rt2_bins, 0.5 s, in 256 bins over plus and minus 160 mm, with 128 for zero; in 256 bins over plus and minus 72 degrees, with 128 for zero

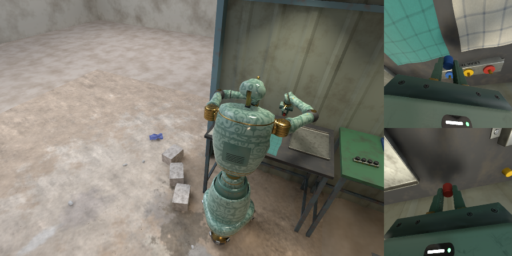R 643 -291 113, 30 -4 -95, 11 99 -1, 22. L 479 -42 116, 16 -11 -98, 57 82 0, 23. Base. Camera -1245 -91 1206, 75 27 -60, 35 -94 2

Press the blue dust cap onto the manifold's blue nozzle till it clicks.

0 114 113 150 128 128 137 255 208 102 147 128 128 128 255 128 128 128
